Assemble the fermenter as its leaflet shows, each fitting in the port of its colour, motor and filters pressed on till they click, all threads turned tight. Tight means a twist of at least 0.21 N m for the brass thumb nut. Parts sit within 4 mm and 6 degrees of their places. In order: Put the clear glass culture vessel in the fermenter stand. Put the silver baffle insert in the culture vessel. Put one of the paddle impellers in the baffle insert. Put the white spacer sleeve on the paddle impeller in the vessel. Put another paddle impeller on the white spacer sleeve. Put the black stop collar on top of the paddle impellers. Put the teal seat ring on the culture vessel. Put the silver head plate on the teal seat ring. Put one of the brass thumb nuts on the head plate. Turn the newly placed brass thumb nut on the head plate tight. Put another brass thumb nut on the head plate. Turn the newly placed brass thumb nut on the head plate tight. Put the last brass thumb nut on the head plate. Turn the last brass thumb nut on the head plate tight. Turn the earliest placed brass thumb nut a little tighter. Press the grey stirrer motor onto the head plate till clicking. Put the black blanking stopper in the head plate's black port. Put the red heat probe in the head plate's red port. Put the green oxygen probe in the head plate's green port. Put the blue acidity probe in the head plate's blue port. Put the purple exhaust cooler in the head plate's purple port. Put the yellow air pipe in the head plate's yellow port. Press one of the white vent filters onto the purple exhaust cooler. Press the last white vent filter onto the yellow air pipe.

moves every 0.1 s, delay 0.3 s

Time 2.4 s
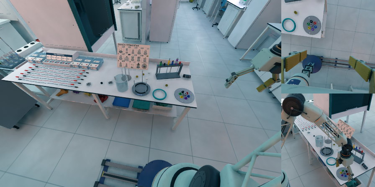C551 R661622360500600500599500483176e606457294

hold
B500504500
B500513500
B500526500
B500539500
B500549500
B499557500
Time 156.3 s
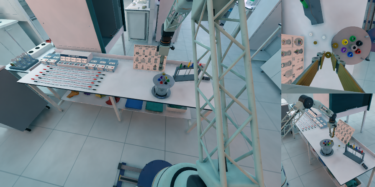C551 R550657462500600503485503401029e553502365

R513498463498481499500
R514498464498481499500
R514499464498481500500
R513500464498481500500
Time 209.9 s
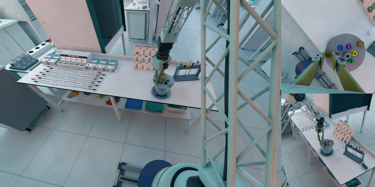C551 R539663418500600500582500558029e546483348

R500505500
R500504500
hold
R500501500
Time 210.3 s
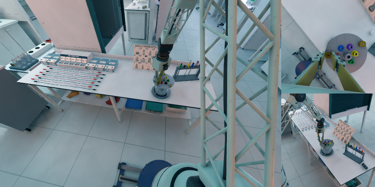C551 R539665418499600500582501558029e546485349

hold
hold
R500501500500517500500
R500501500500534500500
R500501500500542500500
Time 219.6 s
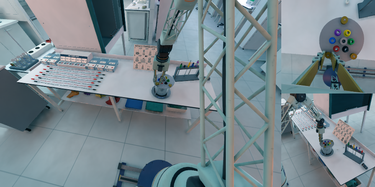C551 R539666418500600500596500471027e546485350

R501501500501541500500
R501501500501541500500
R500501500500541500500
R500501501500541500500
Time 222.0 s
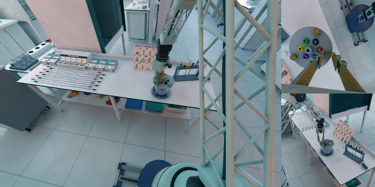C551 R539666418500600500441500419038e545485350

R500500500500459500500
R500500499500459500500
R500500500500459500500
R500500501500459500500
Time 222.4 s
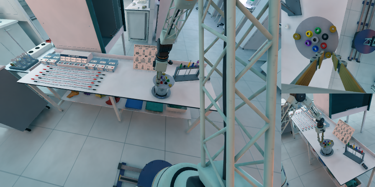C551 R539665418500600500497500400038e545485349

R500500500500459500500
R500500500500459500500
R500500500500459500500
R500500500500459500500
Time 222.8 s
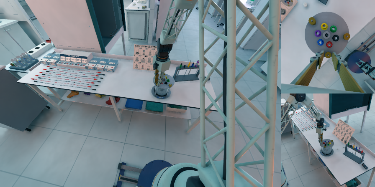C551 R539665418500600501554501416038e546485349

R500500500500460500500
R500500500500460500500
R500500500500459500500
R500500500500459500500
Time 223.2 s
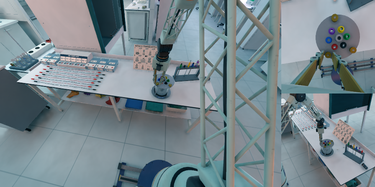C551 R539665418500600501592501462038e546485349

R500500500500459500500
R500500500500459500500
R500500500500459500500
R500500500500459500500
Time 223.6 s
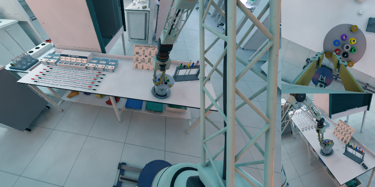C551 R539665418499600500598501520038e546485349

R500500500500458500500
R500500500500457500500
R500500500500457500500
R500500500500458500500
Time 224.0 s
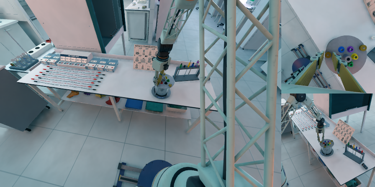C551 R539665418499600500569501572038e546485349

R500500500500458500500
R500500500500458500500
R500500500500457500500
R500501500500457500500
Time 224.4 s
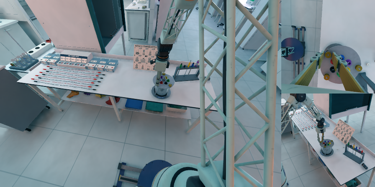C551 R539665418499600499514501599038e546485349

R500501500500458500500
R500502500500458500500
R500502500500458500500
R500502500500457500500
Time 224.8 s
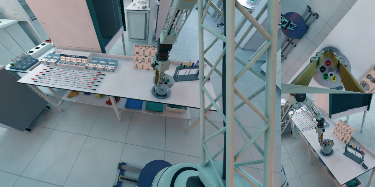C551 R539665418500600499453501588038e546485350

R500502500500457500500
R500502500500458500473
R500501500500483500500
R500501500500516500500
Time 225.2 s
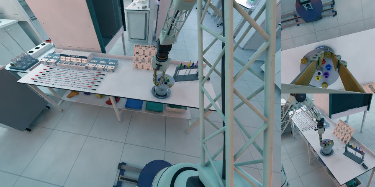C551 R539666418501600499410501544038e545486350

R500500500500538500500
R501500500500543500500
R500500500500543500500
R500500500500543500500
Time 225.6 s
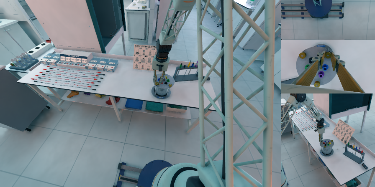C551 R539666418501600499407501536027e545486350

R500500500500543500500
R500500500501543500500
R500500500500543500500
R500500500500543500500
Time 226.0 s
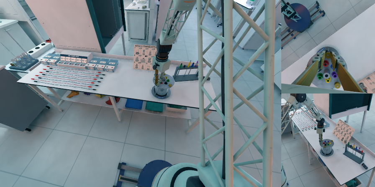C551 R539667418500600499446501584027e545486350

R500500500500543500500
R500500500500542500500
R500500500500542500500
R500500500500543500500
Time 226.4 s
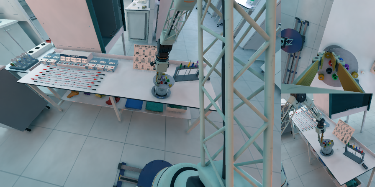C551 R539667418500600499507501600027e546486350

R500500500500543500500
R500500500500542500500
R500500500500541500500
R500500500500541500500
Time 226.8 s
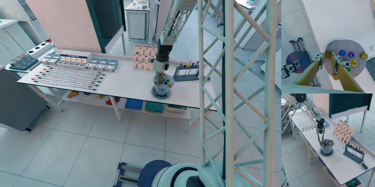C551 R539667418499600500564501577027e546486350

R500500500500541500500
R500500500500541500500
R500500500500541500500
R500500500500541500500
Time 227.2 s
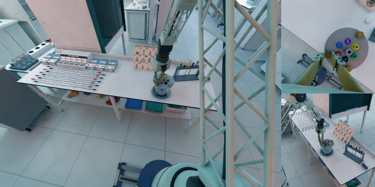C551 R539667418499600500596501527027e546486350

R500500500500541500500
R500500500500541500500
R500500500500541500500
R500500500500541500500
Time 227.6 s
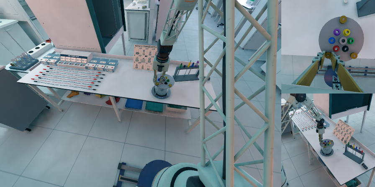C551 R539667418499600501595501468027e546486350

R500500500500541500500
R500500500500541500500
R500500500500541500500
R500500500500541500500
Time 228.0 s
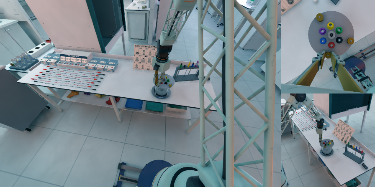C551 R539667418500600501560501420027e545486350

R500500500500541500500
R501500500500541500500
R501500500500541500500
R500500500500541500500
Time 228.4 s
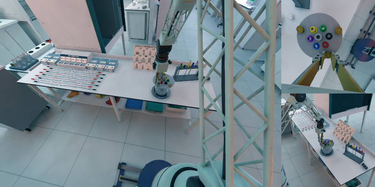C551 R539667418501600500504500400027e545486350

R500500500500541500500
R500500500500541500500
R501500500500542500500
R501500500500542500500
